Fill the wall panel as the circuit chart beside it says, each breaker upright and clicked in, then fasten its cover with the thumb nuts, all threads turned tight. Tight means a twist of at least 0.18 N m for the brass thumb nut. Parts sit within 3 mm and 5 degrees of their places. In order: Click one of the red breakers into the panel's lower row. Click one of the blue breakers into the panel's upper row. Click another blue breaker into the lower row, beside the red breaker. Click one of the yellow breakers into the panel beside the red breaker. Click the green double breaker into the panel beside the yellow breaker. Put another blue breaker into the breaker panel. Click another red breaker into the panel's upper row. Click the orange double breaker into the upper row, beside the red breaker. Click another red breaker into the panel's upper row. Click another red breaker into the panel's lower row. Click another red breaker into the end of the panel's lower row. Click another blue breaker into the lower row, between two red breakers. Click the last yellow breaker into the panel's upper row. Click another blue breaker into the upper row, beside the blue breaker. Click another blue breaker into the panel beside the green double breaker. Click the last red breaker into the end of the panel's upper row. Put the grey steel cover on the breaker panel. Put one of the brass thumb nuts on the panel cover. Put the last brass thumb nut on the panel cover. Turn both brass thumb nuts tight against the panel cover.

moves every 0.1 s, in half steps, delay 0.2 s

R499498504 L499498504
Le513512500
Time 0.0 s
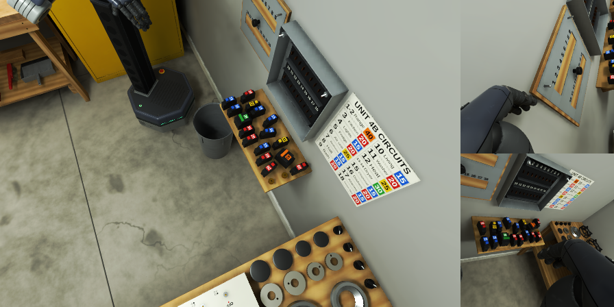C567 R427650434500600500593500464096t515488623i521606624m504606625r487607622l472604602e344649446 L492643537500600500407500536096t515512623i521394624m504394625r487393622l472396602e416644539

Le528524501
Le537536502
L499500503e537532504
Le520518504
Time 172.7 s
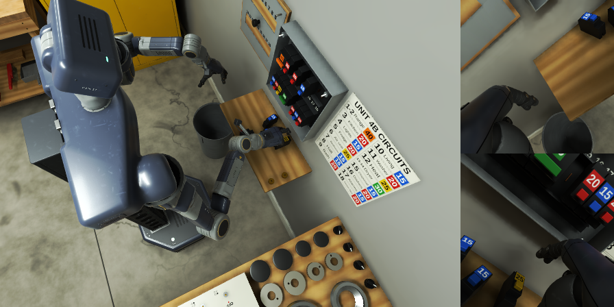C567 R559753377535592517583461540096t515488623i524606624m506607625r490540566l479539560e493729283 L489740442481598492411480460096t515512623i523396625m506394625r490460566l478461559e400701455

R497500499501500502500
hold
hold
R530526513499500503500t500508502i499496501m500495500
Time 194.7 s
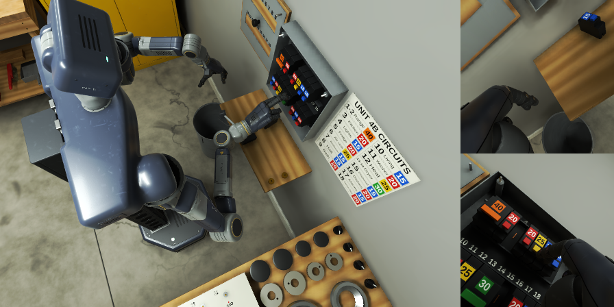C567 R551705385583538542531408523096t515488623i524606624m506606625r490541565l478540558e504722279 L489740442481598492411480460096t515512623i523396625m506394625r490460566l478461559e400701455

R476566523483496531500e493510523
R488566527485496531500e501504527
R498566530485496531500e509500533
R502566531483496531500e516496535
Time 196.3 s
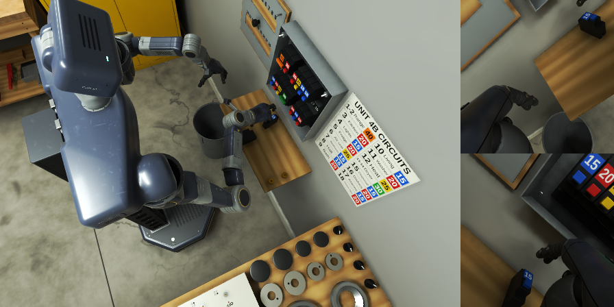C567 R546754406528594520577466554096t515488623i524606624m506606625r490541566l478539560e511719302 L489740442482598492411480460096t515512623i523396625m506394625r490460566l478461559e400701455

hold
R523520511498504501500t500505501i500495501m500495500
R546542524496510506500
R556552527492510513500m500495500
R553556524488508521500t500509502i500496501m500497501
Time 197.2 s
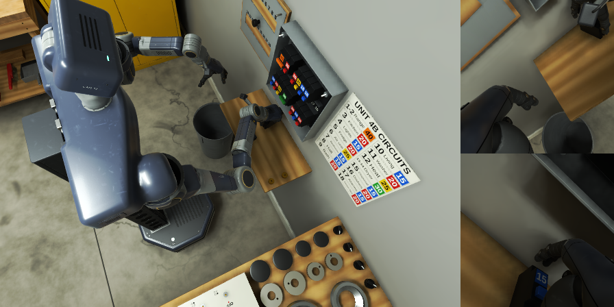C567 R559770413513599507585486551089t515496625i524599626m506600626r490541566l478539560e514713317 L489740442481598492411480460096t515512623i523396625m506394625r490460566l478461559e400701455

hold
hold
hold
Rt500509500i500490500m500492500
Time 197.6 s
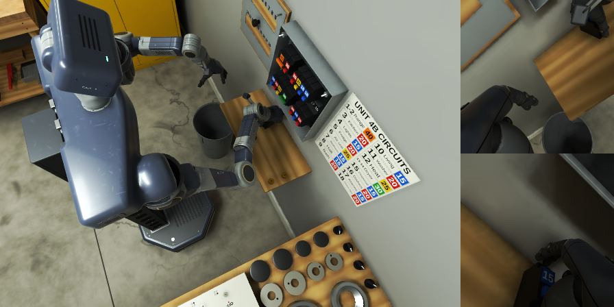C567 R559772413509600505585490551093t515493624i524601625m506600625r490541566l478539560e515711320 L489740442482598492411480460096t515512623i523396625m506394625r490460566l478461559e400701455

Rt500512500i500486500m500488500
Rt500511500i500487500m500488500
Rt500504500i500494500m500495500
Rt500512501i500494501m500495500
Rt502539495i499482499m500483497r500500498l501501498
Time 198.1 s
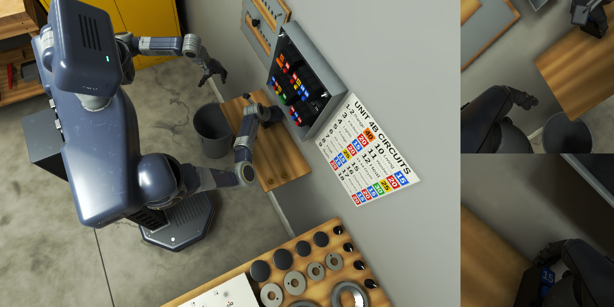C567 R559772413509600505586490551073t515502624i524589625m506590625r490541566l478539560e515711320 L489740442482598492411480460096t515512623i523396625m506394625r490460566l478461559e400701455

Rt505562482i498470496m499471493r500500497
Rt507567476i497465494m499467491l501500497
Rt507566475i497463493m499465490r500500497l500500498
Rt507565475r500500497l500500498
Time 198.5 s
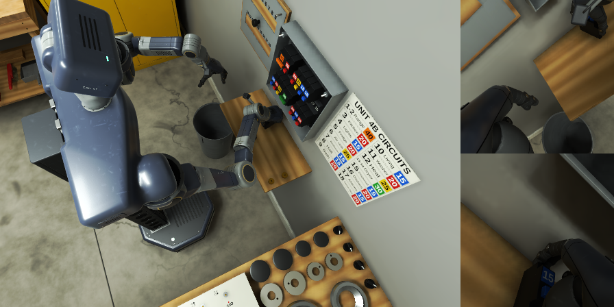C567 R559772413509600505586490551069t515505625i524588625m506589625r490541564l479540558e515711320 L489740442482598492411480460096t515512623i523396625m506394625r490460566l478461559e400701455

Rt506564477i497464493m499467491l500500498
Rt506563477i497466493m499469491r500500497l501501498
Rt507566475i497465493m499467491l501501498
R499496496502498499500
R500488494503494497500t507566474i498464492m500467490r500501497l500500498
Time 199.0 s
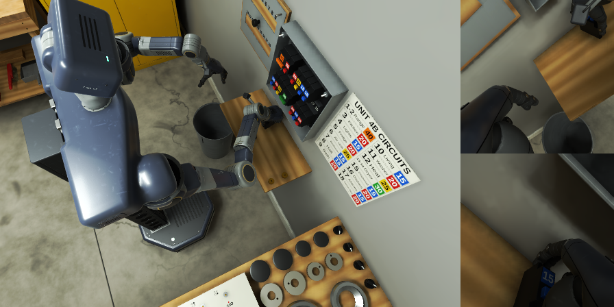C567 R559772413509600505586490551068t515504625i523587625m506588625r490540560l479540555e515710320 L489740442482598492411480460096t515512623i523396625m506394625r490460566l478461559e400701455

R497476491505490490500
R489464487511490482500
R477456483516492480500t507567474i497465493r499501499l500501499
R463452479514496480500
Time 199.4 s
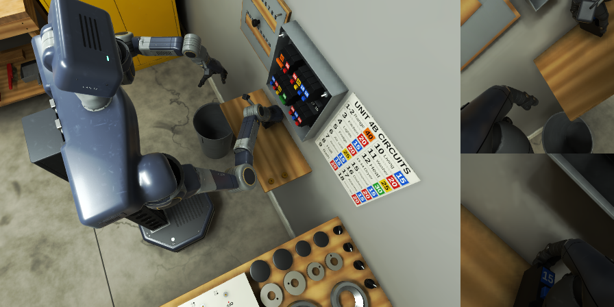C567 R559770413512599507583486554068t515504625i524587625m507588625r490541557l479541552e516712317 L489740442481598492411480460096t515512623i523396625m506394625r490460566l478461559e400701455

R454450476511500483500e483524457
R448450473510500486500r500501499e482522462
R454454471509502484500e479522463
R469458473512502479500
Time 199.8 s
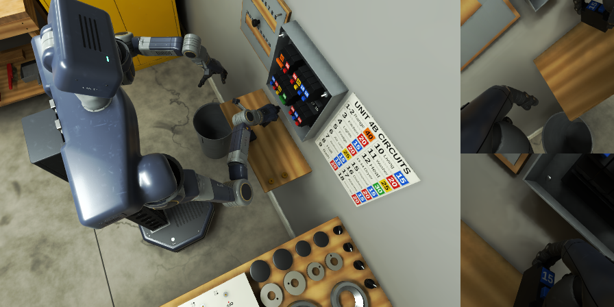C567 R552760409526595518578469555068t514504625i524586625m507588625r490542557l478541551e512718306 L489740442482598492411480460096t515512623i523396625m506394625r490460566l478461559e400701455

R483460474514504474500
R488464477515504471500
R490464476517504471500
R492464477519504468500t508567474m498467491
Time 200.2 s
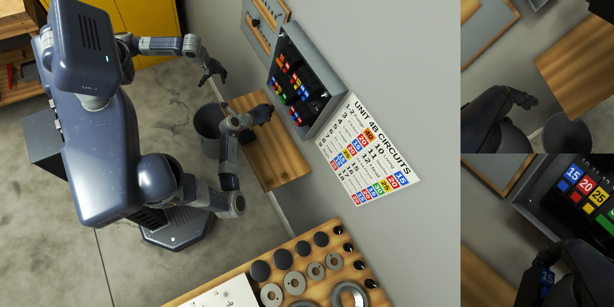C567 R546750404541588526572452550068t514504625i524586625m507588625r490543556l478542551e506723298 L489740442482598492411480460096t515512623i523396625m506394625r490460566l478461559e400701455

R494464477519504468500e472514476
R494464477519504468500e479510477
R494464477519504468500e483508481
R495466479519504468500e488504485
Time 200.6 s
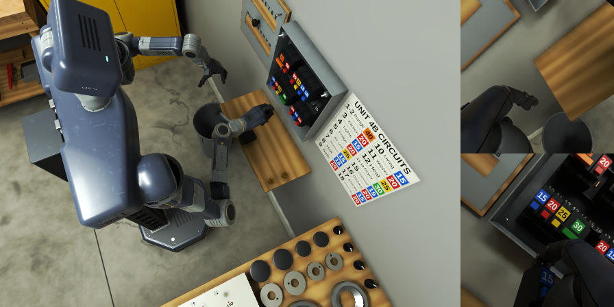C567 R545741400560572535560430540068t515504625i524586625m506588625r490543556l478542551e498728291 L489740442482598492411480460096t515512623i523396625m506394625r490460566l478461559e400701455

R499464479518506466500e499498490
R502464480517506469500
R502464482517504469500
R505466483519504468500
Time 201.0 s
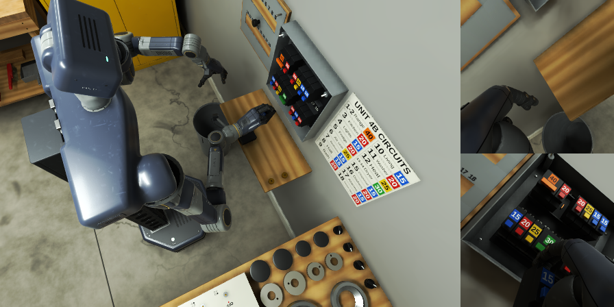C567 R545733395576549541542413527068t515504625i524586625m506588625r490543556l478542551e496729288 L489740442482598492411480460096t515512623i523396625m506394625r490460566l478461559e400701455

R505466483519504468500
R505464483519504468500
R505466483519504468500
R507466483519506468500
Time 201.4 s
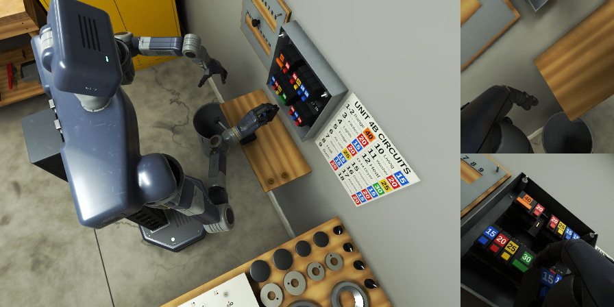C567 R546725392587524544520403513068t515504625i524586625m506588625r490543556l478542551e498728288 L489740442482598492411480460096t515512623i523396625m506394625r490460566l478461559e400701455

R512470487516504473500
R522476497512502479500
R527484503508502487500
R523492507
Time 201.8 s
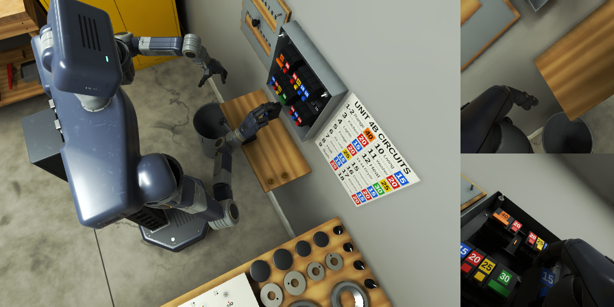C567 R548717389590498543498400499068t515504625i524586625m506588625r490543556l478542551e502726291 L489740442482598492411480460096t515512623i523396625m506394625r490460566l478461559e400701455

R517496505
R506498500
hold
hold
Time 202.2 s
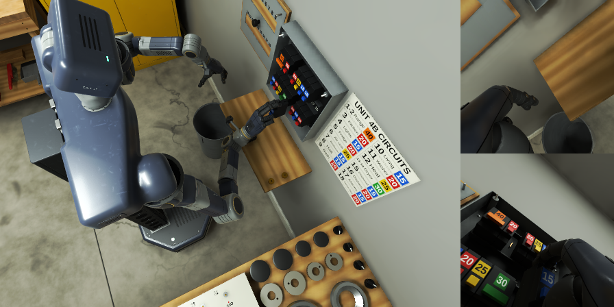C567 R554714391590491542492400496068t515504625i524586625m506588625r490543556l478542551e505724295 L489740442481598492411480460096t515512623i523396625m506394625r490460566l478461559e400701455

hold
R510500503508502504500
R520500508513504506500
R533498516508504506500
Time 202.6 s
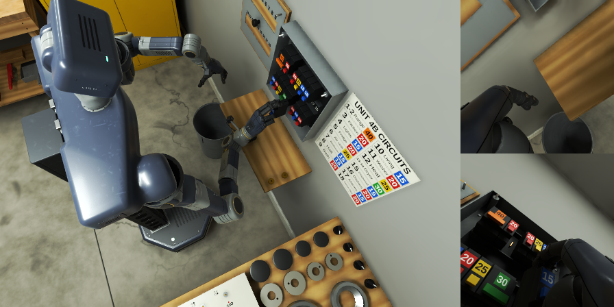C567 R554714391591491542492400495068t515504625i524586625m506588625r490543556l478542551e505724295 L489740442482598492411480460096t515512623i523396625m506394625r490460566l478461559e400701455

R547498520
R550498521
R546498518 L499498496
R539498514
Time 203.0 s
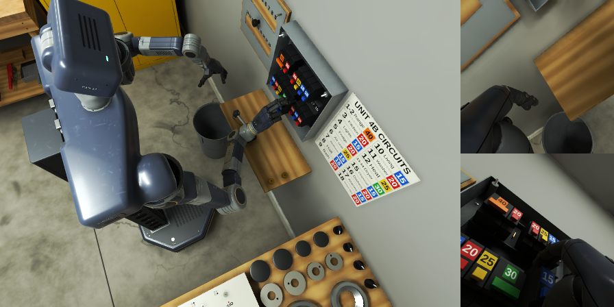C567 R563715395592492539495401490068t515504625i524586625m506588625r490543556l478542551e508722303 L489740442482598492411480460096t515512623i523396625m506394625r490460566l478461559e400701455

R529496511
R515498506
hold
hold
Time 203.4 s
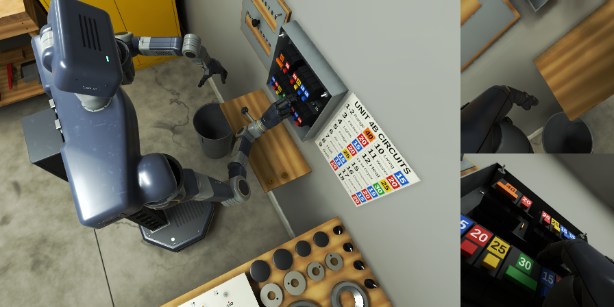C567 R570714399592492539495401490068t515504625i524586625m506588625r490543556l478542551e511719309 L489740442482598492411480460096t515512623i523396625m506394625r490460566l478461559e400701455

hold
R516498503
R527498505
R529498505500500500500
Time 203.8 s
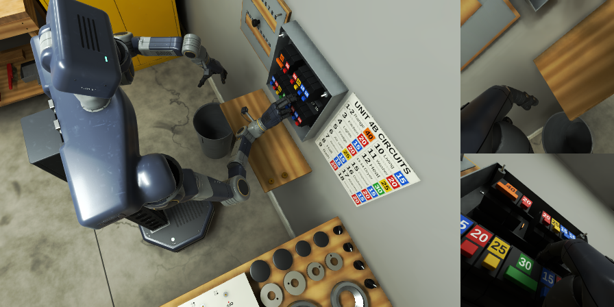C567 R571714399592492539495401490068t515504625i524586625m506588625r490543556l478542551e511718310 L489740442482598492411480460096t515512623i523396625m506394625r490460566l478461559e400701455

R527500505
hold
R525500504
R508500499
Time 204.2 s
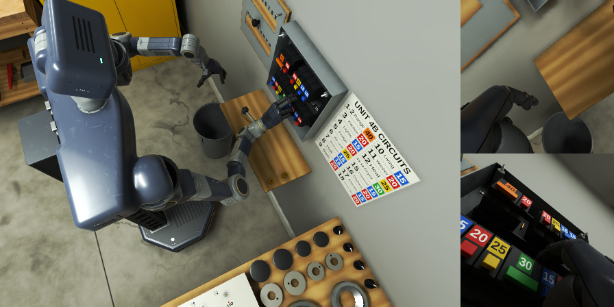C567 R571714399591492540495401490068t515503625i523586625m506587625r490543556l478542551e511718311 L488739441482598492411480460096t515512623i523396625m506394625r490460566l478461559e400701455

R491500493
R489500491
hold
R489498493
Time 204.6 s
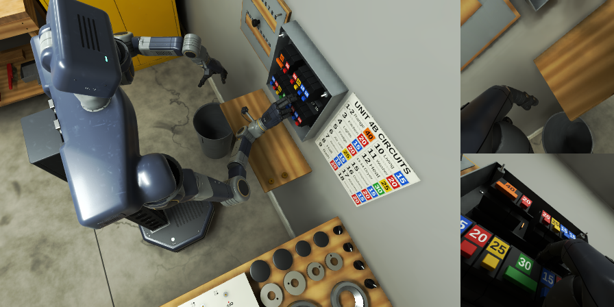C567 R571714399592492539496401490068t515504625i524586625m506587625r490543556l478542551e511718309 L489740442481598492411480460096t515512623i523396625m506394625r490460566l478461559e400701455

hold
hold
hold
R492500494t502538495i499482499m500483497 L494500502496502501500
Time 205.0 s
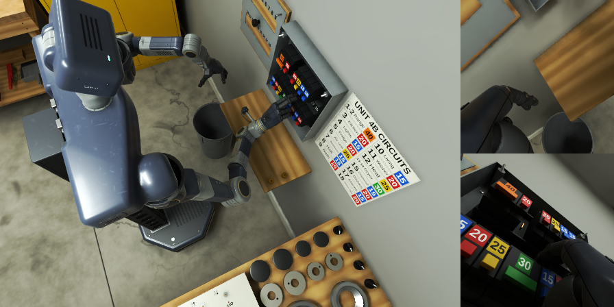C567 R571714398592492539496401490068t516503625i524586625m506587625r490543556l478542551e511719308 L489740442481598492411480460096t515512623i523396625m506394625r490460566l478461559e400701455

R494500496t499500500i500499500m500499500 L490502508493504505500
Rt500498500i500501500m500501500 L483504517489508510500
R490498495t500497500i500502500m500502500 L476508523486510513500
R480500490t500498499i500503500m500503500 L474510528482512515500
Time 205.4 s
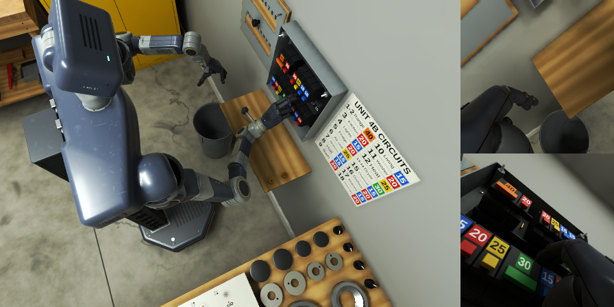C567 R571714398592492539495401490071t516502625i524587625m506588626r490543556l478542551e511719309 L488740443479597488410476463096t515512623i523396625m506394625r490460566l478461559e399701455

R466500482t500494499i500508500m500508500r500499502l500499502 L473512533480514515500e501482510
R450502473498500501500t500489498i500515499m500515499r500497503l500499504 L473512533478514516500
R438506467497498503500t500486498i500514499m500514500r500498506l500499503 L473510531480514515500
R444514467491496511500t500491499i500509499r500499504l501499505 L474510528480514515500
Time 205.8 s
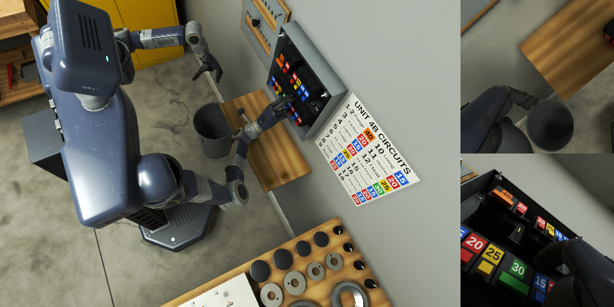C567 R565714396592492539496401490082t516497624i524594626m506594626r490542557l478541552e509720306 L481743450466591477411461476096t515512623i523396625m506394625r490460566l478461559e398698456

R456520471483492519500t500497499r500500503 L474512528481514517500
R466526476478490522500r500500502l501499504e475510435 L474512528480512515500
R473530478477490525500t499501501r500500502l500500502 L478510527484510514500
R475532477477488525500r500500502 L483508519489508510500
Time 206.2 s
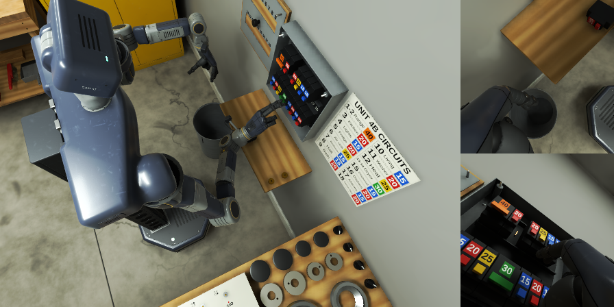C567 R554719390590506543506400500096t516487622i524606624m506606626r490540562l479540557e502726293 L475746457452581468415447493096t515512623i523396625m506394625r490460566l478461559e401695458

R473530478475488526500r500500502l500500501 L489504510492506507500
R473530478475488526500r500500502
R473530478476490528500 L497498499
R475532477476490528500
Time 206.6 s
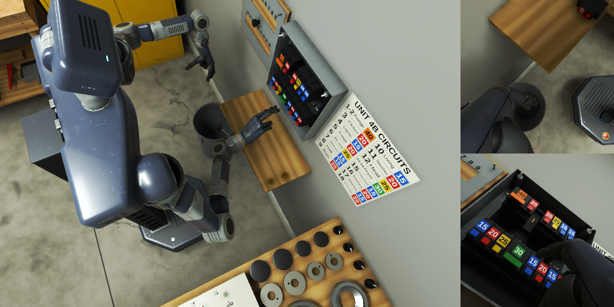C567 R548727386582532547525405520096t515487622i524606624m506606626r490540565l478539559e498726279 L472747461444575463419441502096t515512623i523396625m506394625r490460566l478461559e404694460

R476532481475490526500
R478530486474494524500
R480528496474502524500
R484524508475510519500
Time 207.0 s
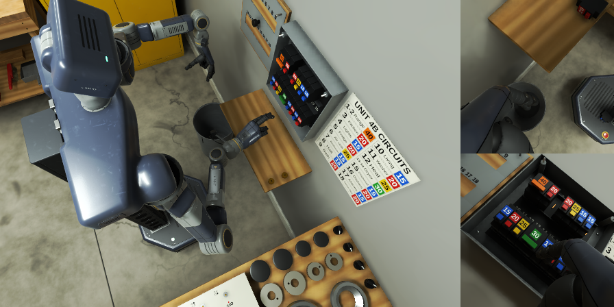C567 R542735382570556544540418540096t515487623i524606624m506606626r490540566l479539560e496723270 L471747461444575464419441502096t515512623i523396625m506394625r490460566l478461559e405694460

R486522515472516518500e487528553
R487522517472518516500e483532567
R487524517472518516500e477532574
R489524517470518517500e486522577
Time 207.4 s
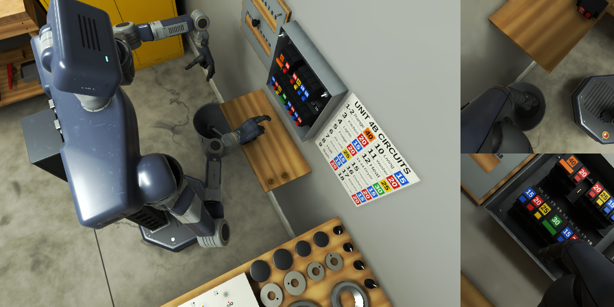C567 R539741384563573526556434550096t515487623i524606624m506606626r490540566l479539560e494727276 L471747461444575464419441502096t515512623i523396625m506394625r490460566l478461559e405694460

R489526517470518517500e509506580
R489524517472518516500e529492579
R489522518472518516500e541482581
R489522518472518516500e542476583
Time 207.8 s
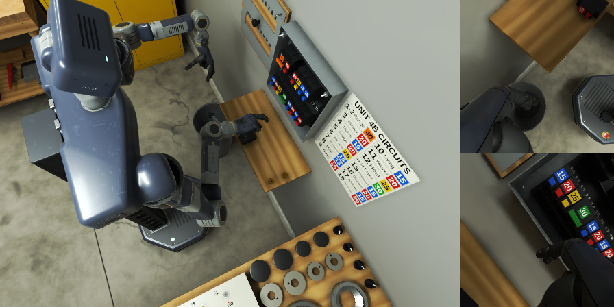C567 R536748387554584499570455555096t515487623i524606624m506606626r490540566l479539560e492731292 L471747461444575464419441502096t515512623i523396625m506394625r490460566l478461559e405694460

R488524519474518516500e533472582
R488524519474518516500
R489524518472518516500
R489524518472518516500
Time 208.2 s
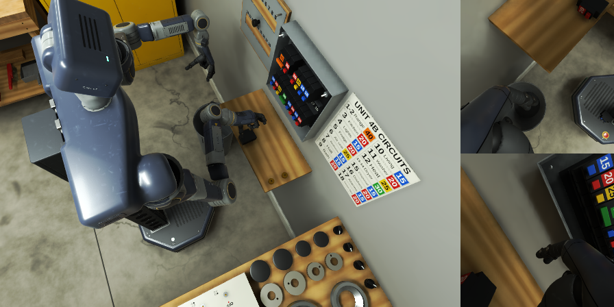C567 R533753390542587474582476551096t515487623i524606624m506606626r490540566l479539560e500727310 L472747461444575464419441502096t515512623i523396625m506394625r490460566l478461559e405694460

R491522516474516516500
R493518511481512511500
R496512506487508506500
R496504501495504504500
